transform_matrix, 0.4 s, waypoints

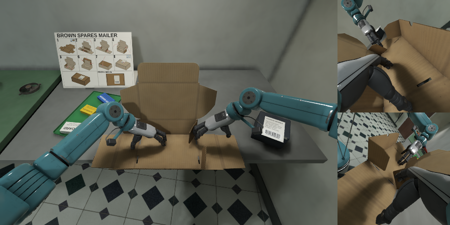R 546 -176 848, 12 -6 -99, 2 100 -6, 96, tips 15 -17 120, 23 111 122, 4 110 123. L 528 81 812, 3 -2 -100, -13 99 -3, 96, tips 17 17 121, 21 -109 122, 5 -109 122. Base. Head 0 45. Camera 143 -1 1378, 71 0 -70, 0 -100 0
right matrix: -0.993 0.024 0.115 0.546 0.017 0.998 -0.059 -0.176 -0.116 -0.057 -0.992 0.848; gripper: 0.096; thumb: 0.015 -0.017 0.120; index: 0.023 0.111 0.122; middle: 0.004 0.110 0.123
left matrix: -0.991 -0.131 0.026 0.528 -0.131 0.991 -0.022 0.081 -0.023 -0.025 -0.999 0.812; gripper: 0.096; thumb: 0.017 0.017 0.121; index: 0.021 -0.109 0.122; middle: 0.005 -0.109 0.122
base: 0.000 0.000 0.000
head: -0.002 0.780

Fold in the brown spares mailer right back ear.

right matrix: -0.979 0.026 0.201 0.568 0.015 0.998 -0.058 -0.134 -0.202 -0.054 -0.978 0.828; index: 0.021 0.111 0.121; middle: 0.004 0.112 0.122
left matrix: -0.991 -0.130 0.014 0.525 -0.130 0.991 -0.014 0.084 -0.012 -0.016 -1.000 0.798; thumb: 0.015 0.012 0.122; index: 0.021 -0.108 0.123; middle: 0.004 -0.110 0.123
head: 0.000 0.780
